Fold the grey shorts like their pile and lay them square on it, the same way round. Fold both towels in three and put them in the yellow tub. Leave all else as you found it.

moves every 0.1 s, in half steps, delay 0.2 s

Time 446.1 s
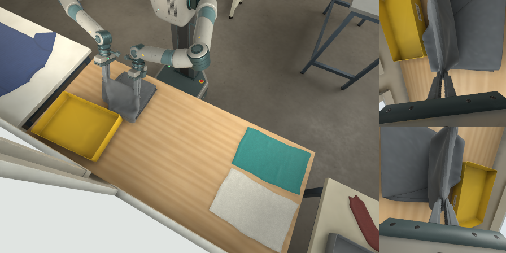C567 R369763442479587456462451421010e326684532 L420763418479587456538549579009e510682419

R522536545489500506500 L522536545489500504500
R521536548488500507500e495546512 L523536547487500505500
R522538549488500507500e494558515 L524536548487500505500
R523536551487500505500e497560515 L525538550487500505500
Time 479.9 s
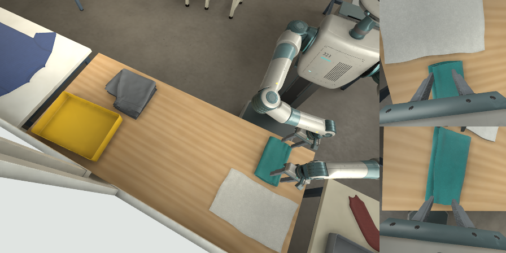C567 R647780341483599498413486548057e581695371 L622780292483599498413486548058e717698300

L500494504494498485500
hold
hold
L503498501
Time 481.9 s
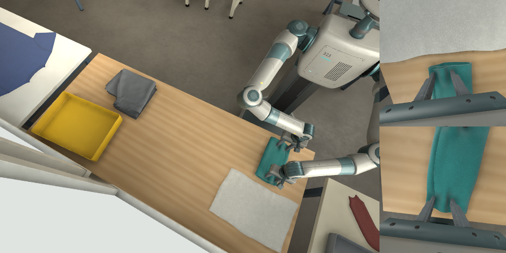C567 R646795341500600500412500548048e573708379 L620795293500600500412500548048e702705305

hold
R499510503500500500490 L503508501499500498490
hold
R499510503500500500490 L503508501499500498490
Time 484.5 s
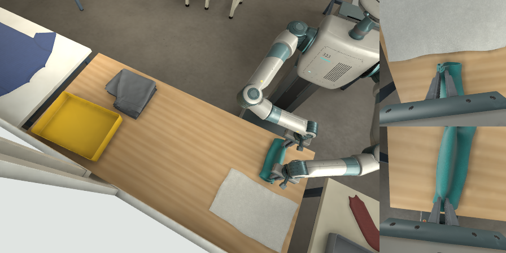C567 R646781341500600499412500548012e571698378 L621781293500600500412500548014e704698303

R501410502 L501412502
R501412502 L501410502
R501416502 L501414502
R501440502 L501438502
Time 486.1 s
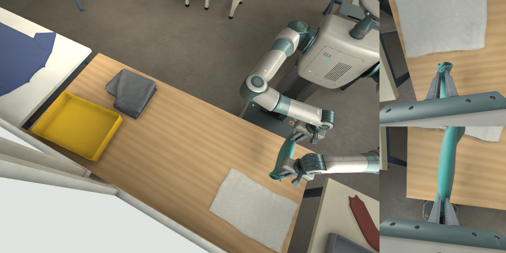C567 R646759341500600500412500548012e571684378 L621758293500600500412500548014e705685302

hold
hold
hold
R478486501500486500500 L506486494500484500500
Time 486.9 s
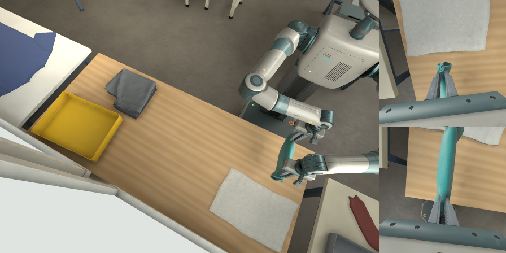C567 R642756340500600500408500539012e566682382 L622756291500600500408500539014e707683302

R432464496500452500500 L516466475500452500500
R431470490500452500500 L516470480500452500500
R430474484501452502500 L516474484500452500500
R429478479501452502500 L515476490500452500500
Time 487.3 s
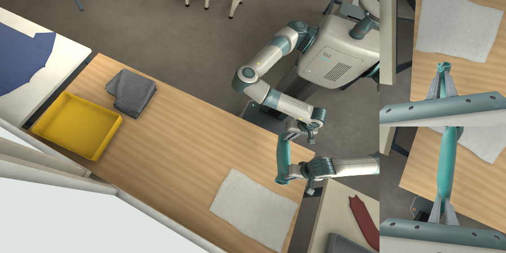C567 R628750340500600500400500509012e559680389 L624750286500600500400500508013e708679302

R430478477500452500500 L516478491500454500500
R430480477498452501500 L516478491500454500500
R428480476498452501500 L515480494500454500500
R432484471498452501500 L512484498500452500500
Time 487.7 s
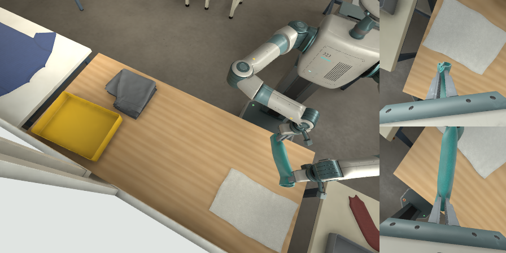C567 R616746336501600501402501481012e554679395 L627746284500600500402500481013e711677301

R433488466500452500500e489498513 L511488503500452500500e503490501
R436492462500454500500 L510492506500452500500
R435494460498454501500 L511492508500452500500
R436494462498452501500 L509492509500452500500
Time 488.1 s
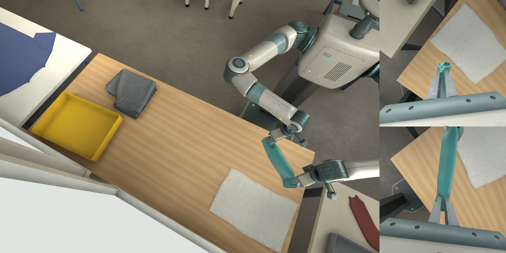C567 R605745331501600501410501457012e552678398 L628745283500600500410500457013e712675301

R437494459498452501500 L509494509500454500500
R439494456499452503500 L504496511500454500500
R443496449498452501500 L500496513500452500500
R446498443498452501500 L495498516500452500500
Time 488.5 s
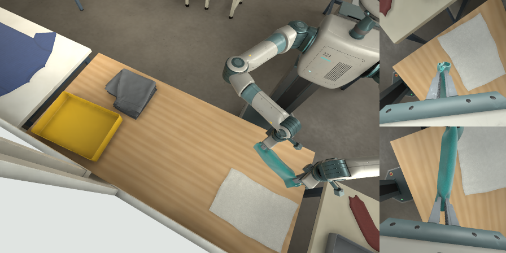C567 R592744323501600501427501432012e551679398 L630744285500600500427500432013e714675300

R448498442498452501500 L495498516500452500500e489494504
R448498442498452501500e529500466 L494498519500452500500
R450498445498454501500 L495498516500454500500
R466498462498466501500 L496496514500468500500
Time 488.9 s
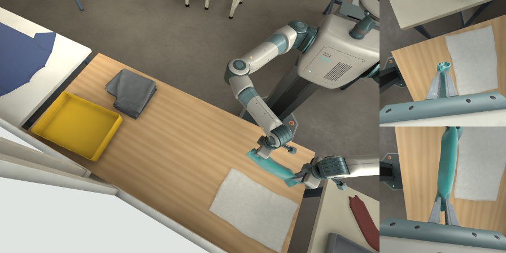C567 R582744313501600501449501414012e555680394 L629744287500600500449500414012e713673301

hold
R496498497 L502496504500494500500
hold
hold
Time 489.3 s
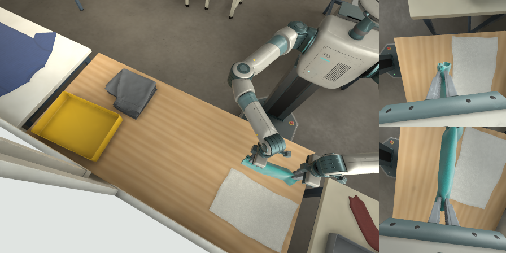C567 R578744308500600501462501408012e557680391 L628744289500600500462500408012e713673301

hold
hold
hold
R503496501 L503498501
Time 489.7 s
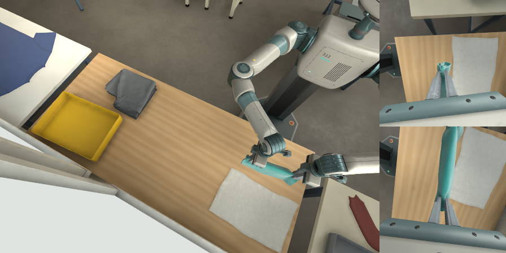C567 R578744309500600500462501408012e557680391 L628743288500600500462500408012e713673301

hold
hold
hold
R501498502498498501500
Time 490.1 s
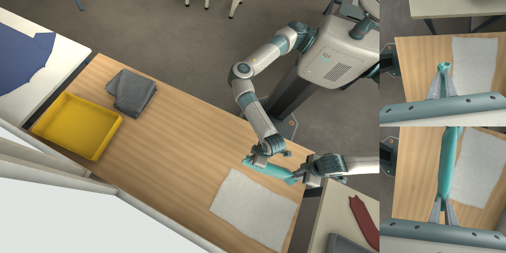C567 R578743308500600501462501408012e557680391 L628743288500600500462500408012e713673301

B500498500
B501494500
B502489500
B503485500
B504480500
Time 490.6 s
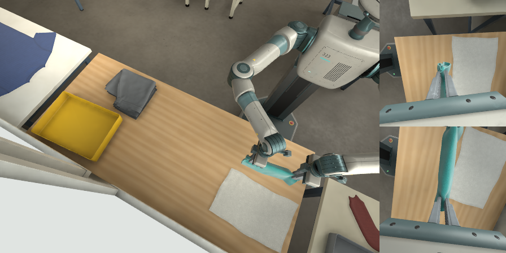C567 R577743309500600500462500407012e555680392 L627743289500600500462500408012e711673302

B505476500
B506472500
B507468500
B507463500
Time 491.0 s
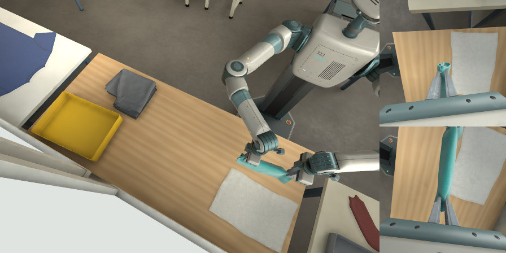C567 R568743311500600500462500407012e546680395 L619743291500600500462500408012e701673305

B508459500
B509456500
B510452500
B510449501
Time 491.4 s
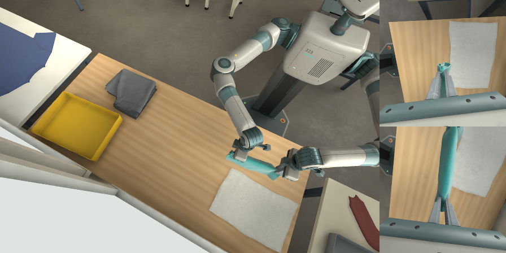C567 R553743316500600500462500407012e530680400 L604743296500600500462500408012e686673310

B511445501
B512442500
B512439500
B512436500
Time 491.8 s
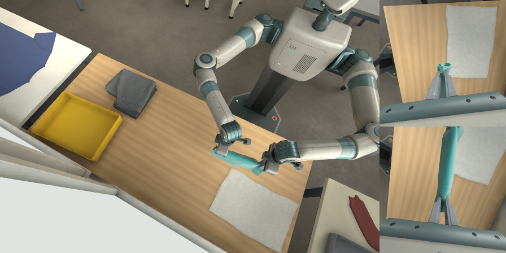C567 R530743324500600500462500407012e508680407 L580743304500600500462500407012e664673317

B513434500
B514432500
B514430500
B515427500
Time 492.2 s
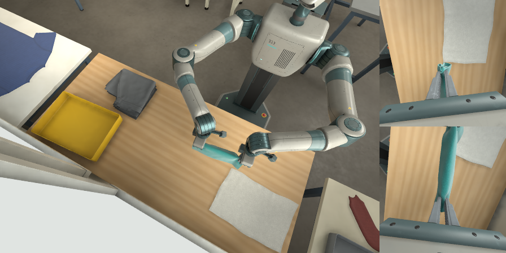C567 R503743333500600500462500407012e482680416 L553743313500600500462500407012e638673326

B515425500
B515424500
B515424501
B516423501
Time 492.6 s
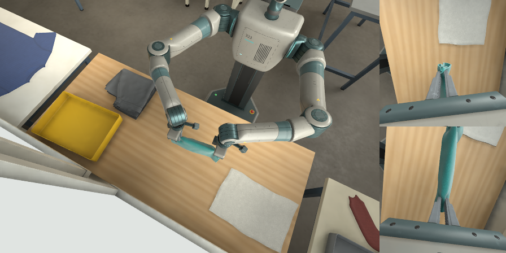C567 R477743341500600500462500407012e452680425 L528744321500600500462500407012e608673335

B516422500
B515422500
B515422500
B516422500
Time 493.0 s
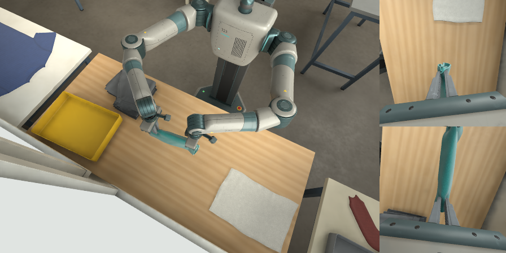C567 R443744352500600500462500407012e421680435 L493744332500600500462500407012e577673345

B516422500
B515423500
B515424500
B515426500
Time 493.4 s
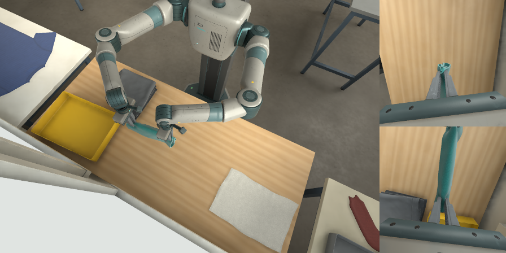C567 R411744362500600500462500407012e390680445 L462744342500600500462500407012e546673356

B515427501
B514429501
B514430500
B513433500
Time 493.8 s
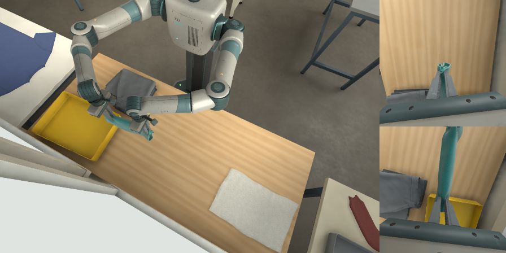C567 R386743371500600500463500407012e361680455 L436743351500600500462500407012e517673365

B513435500
B512438500
B512441500
B511445500
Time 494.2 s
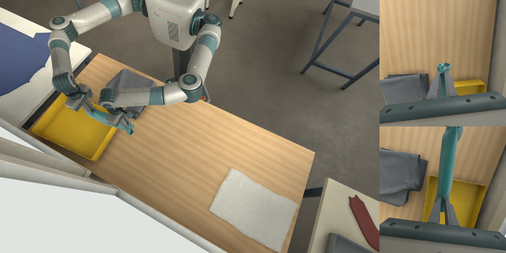C567 R356743380500600500463500407012e334680463 L406743361500600500462500407012e491673374

B511448500
B510451500
B509454501
B508458500
